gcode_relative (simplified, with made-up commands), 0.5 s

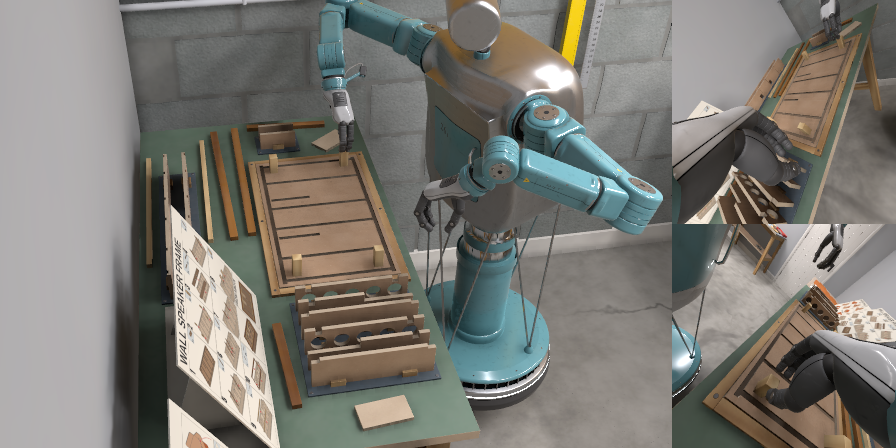R 370 -185 72, 0 0 -100, 30 95 0, 28, tips 15 25 124, 21 68 125, 4 68 125. L 422 326 173, 0 0 -100, -64 76 0, 21, tips 15 -29 124, 21 -65 125, 4 -65 126. Base. Camera 1234 1406 1197, -37 -70 -61, -89 46 1

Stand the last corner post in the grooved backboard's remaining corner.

T1 G91 G1 X0.0 Y0.0 Z0.0 A0.0 B0.0 C0.0 S13.4
T1 M100 (thumb) 0.2 5.2 0.0
T1 M100 (index) 0.0 -7.6 0.1
T1 M100 (middle) 0.0 -6.4 0.0
T2 G91 G1 X0.0 Y0.0 Z0.0 A0.0 B0.0 C0.0 S20.7
